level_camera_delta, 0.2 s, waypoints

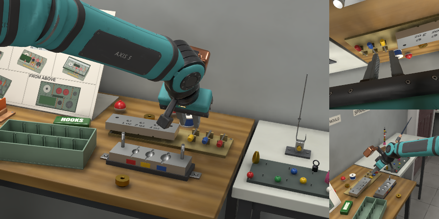R 89 503 1143, 18 79 59, -95 -1 31, 23. Camera 581, 2 39 92, 100 -6 0

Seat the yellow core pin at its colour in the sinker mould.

R503518505503499498500
